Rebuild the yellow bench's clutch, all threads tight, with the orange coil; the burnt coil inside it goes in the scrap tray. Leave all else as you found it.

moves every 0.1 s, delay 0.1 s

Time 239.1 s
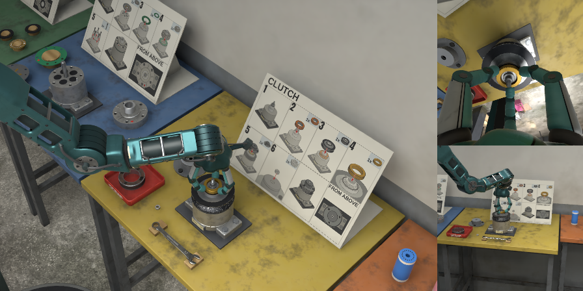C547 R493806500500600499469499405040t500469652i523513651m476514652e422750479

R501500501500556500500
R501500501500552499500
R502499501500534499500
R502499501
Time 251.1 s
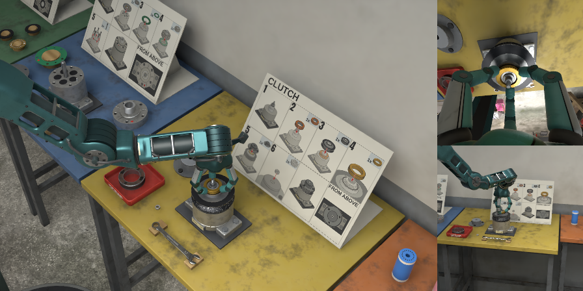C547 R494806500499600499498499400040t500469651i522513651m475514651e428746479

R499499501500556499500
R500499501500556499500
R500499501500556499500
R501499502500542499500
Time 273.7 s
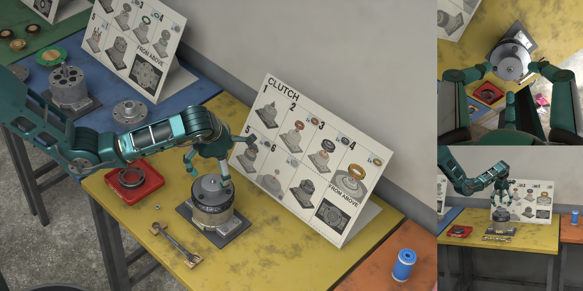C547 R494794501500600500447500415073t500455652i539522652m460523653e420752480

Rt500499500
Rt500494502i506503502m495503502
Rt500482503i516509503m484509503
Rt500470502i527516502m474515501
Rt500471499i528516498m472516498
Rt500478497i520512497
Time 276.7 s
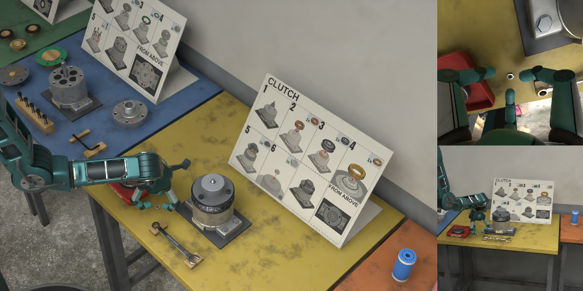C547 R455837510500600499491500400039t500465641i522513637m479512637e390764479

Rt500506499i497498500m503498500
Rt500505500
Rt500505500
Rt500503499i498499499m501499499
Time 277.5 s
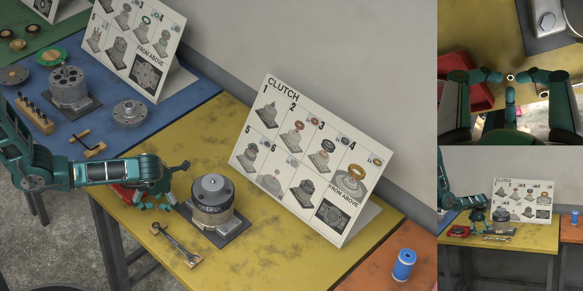C547 R455839510500600500492500400024t500478636i517510636m483510636e391764479

R499510499500499500500m498501501
hold
hold
Rt500499502i503502502m497501502
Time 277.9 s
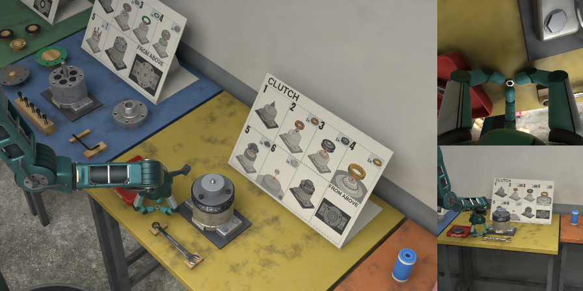C547 R455842510500600501493501400020t500481635i516509635m484509635e393764479

Rt500500502i501500502m499500502
Rt500504501i497498501m503498501
hold
Rt500504501i496498501m504498501
Rt500504501i496498501m504498501
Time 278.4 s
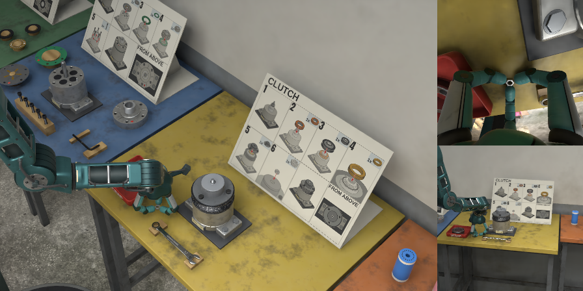C547 R455842509500600501493501400015t500484636i514508636m486508636e393764479

Rm504498501
Rt500504500i496498500m504498500
Rt500500499i498499499m502499499
Rt500502497i495497496m505497496
Rt500505496i492496494m508496494
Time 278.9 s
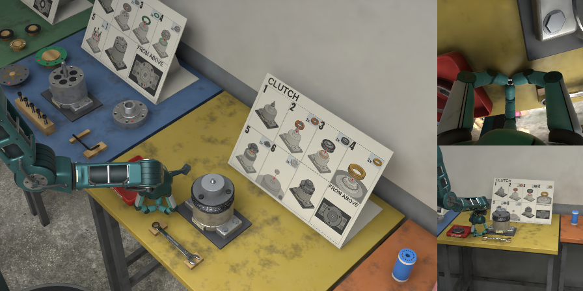C547 R455842509500600501493501400009t500487636i511506636m489506636e393764479

hold
hold
R499496500
R500488500
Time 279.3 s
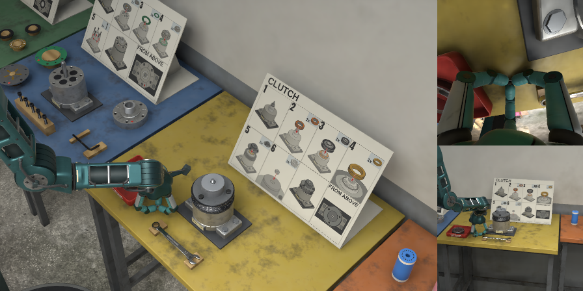C547 R455842509500600500493500400008t500488635i511506635m489506635e393764479

R501475500
R500464500
R500456500
R500452500
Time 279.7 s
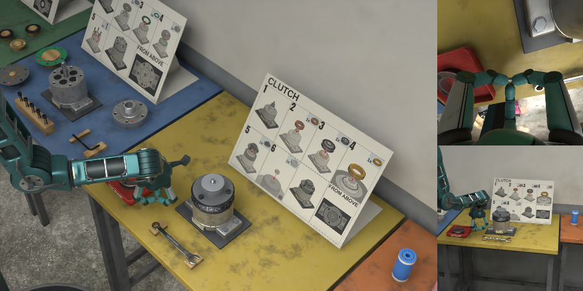C547 R455830509500600501493501400008t500488635i511506635m489506636e390764479

R500452500
R500453500
R503455499
R505459498500499501500
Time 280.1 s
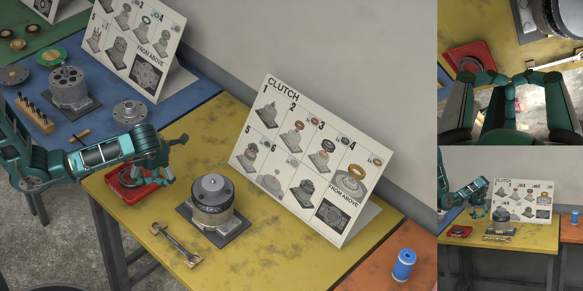C547 R455810509500600501493501400008t500488635i511506635m489506636e390764479

R511470497500494501500
R518481497500488500500
R525491496500484500500
R528498494500482501500
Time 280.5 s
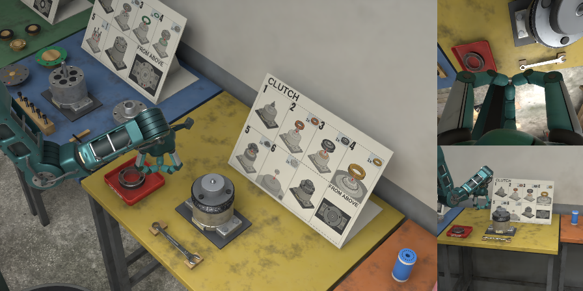C547 R461799508500600501505501400008t500488635i511506635m489506636e398762479

R530502493500482501500
R530502494500482500500
R530502494500482499500
R529501493500481499500
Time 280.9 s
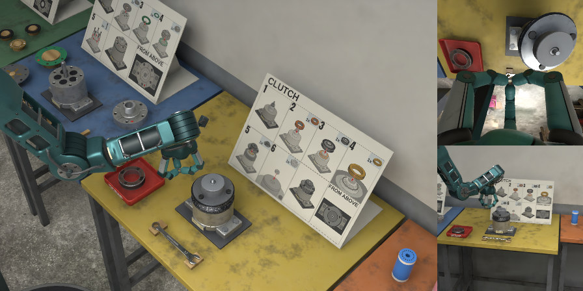C547 R473799505499600501531501405008t500488635i511506635m489506636e413756480

R530501493500481500500
R530502494500482500500
R530502494500482500500
R528502494500483499500
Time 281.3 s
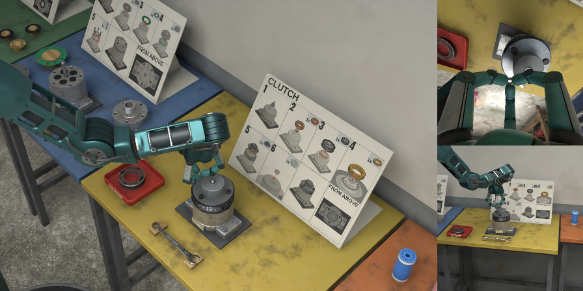C547 R486800502499600501555501417008t500488635i511506636m489506636e429745481

R521501495500487499500
R512501497500492500500
hold
hold
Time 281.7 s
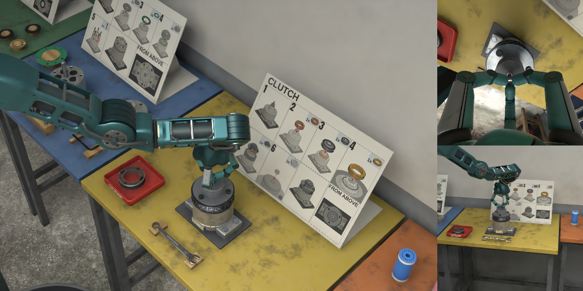C547 R494801501499600501568501427008t500488635i511506636m489506636e441732481

hold
hold
R500500500
R500501500
hold
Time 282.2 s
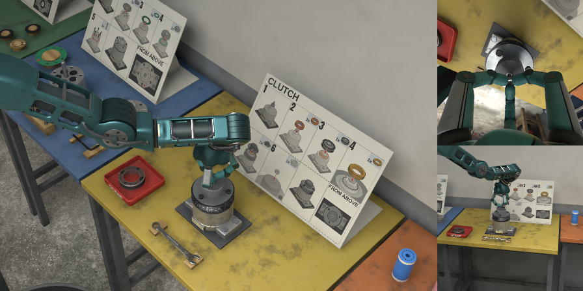C547 R494801501499600501568501427008t500488635i511506636m489506636e441732481

hold
hold
R500501501499495499500
R500503501499492499500
R500504501500494499500
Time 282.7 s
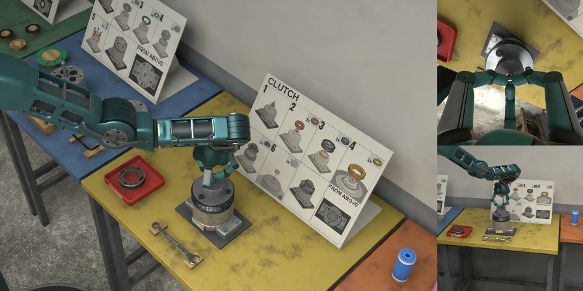C547 R493801501500600500570500429008t500488635i511506636m489506636e441732482

R500504500
R499505500
R500505500
hold
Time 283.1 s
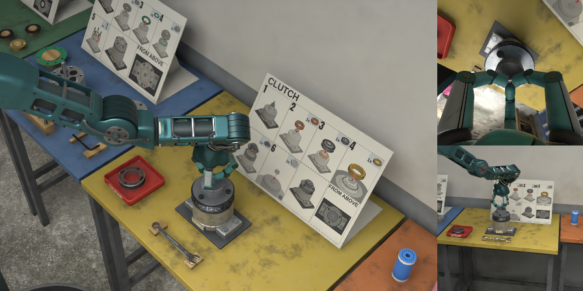C547 R493803501501600500574500433008t500488635i511506635m489506636e442731482

R501501500
hold
hold
R501501499500523500500
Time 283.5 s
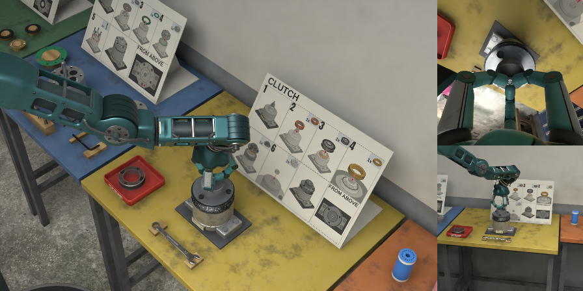C547 R493803501501600500574500433008t500488635i511506635m489506636e442730482

R501501499500546500500
R500501499500556500500
R500501500500557500500
R500501500501556500500
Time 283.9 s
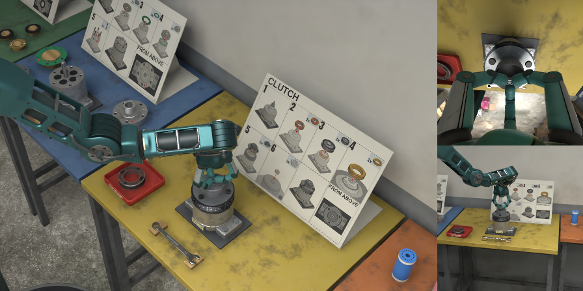C547 R493803501500600499521499402008t500487636i510506635m489506636e433742480

R500501499501557499500
R500501499501557499500
R500501500500557500500
R500501499500557500500
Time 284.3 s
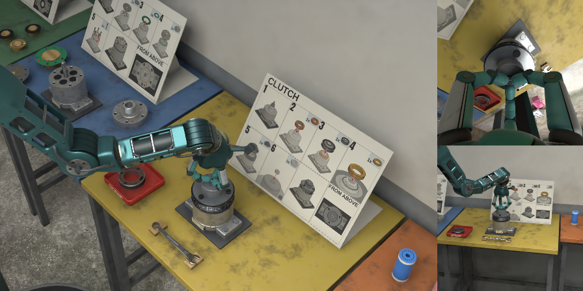C547 R493803501500600500443500418008t500487636i510506635m489506636e419752479

R501501500500553499500
R501501500500533498500t500504498i494495495m507495494
R501501500500513499500
R501501500500502500500
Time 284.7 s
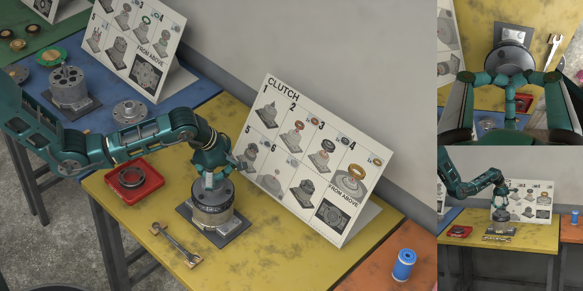C547 R493803501501600500406501465008t500487636i510506635m489506636e413756482

hold
Rt500503498i495496496m506496495
R501501500500498500500t500501500i498499499m502499499
R501501500500497500500t500499500i501500500m499500500
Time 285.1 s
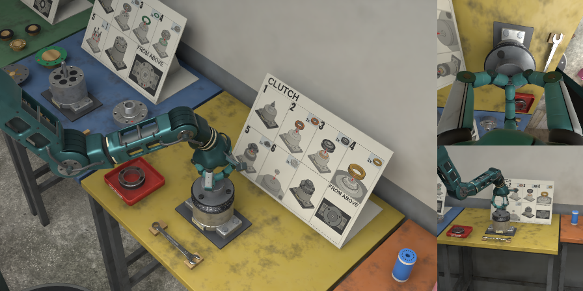C547 R493803501501600500406501465008t500487636i510506635m489506636e412756483

R501501500500496500500t500498500i501501500m499501500
R500501500500493500500t500498500i502501500m498501500
R500501499500475501500t500497500i502501500m498501500
R500501500500456501500i502501500m498501500
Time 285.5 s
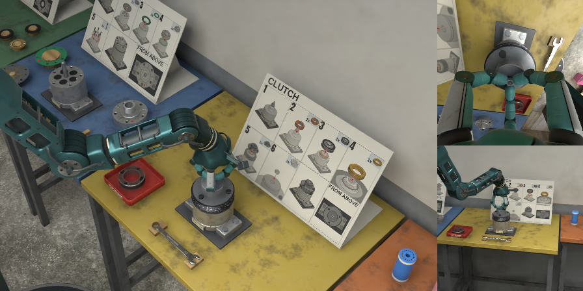C547 R493804501501600500410500456012t500485636i512507636m487507636e413756482

R501499500500446500500i502501500
R501499500500444500500t500499500
R501499500500444500500
R501499500500444500500i501501500m499501500
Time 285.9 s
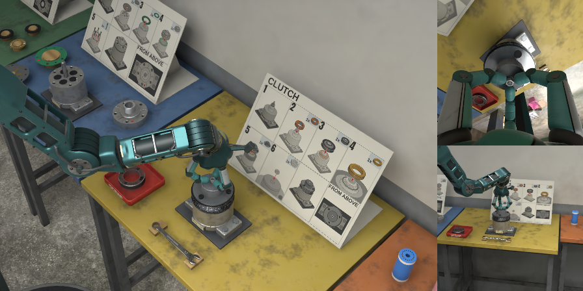C547 R493804501500600499466499406016t500483636i514508636m486508636e420752479

R500499500500444500500i501501501
R500499500500444501500t500499501
R501500500500444501500
R501499500500448501500
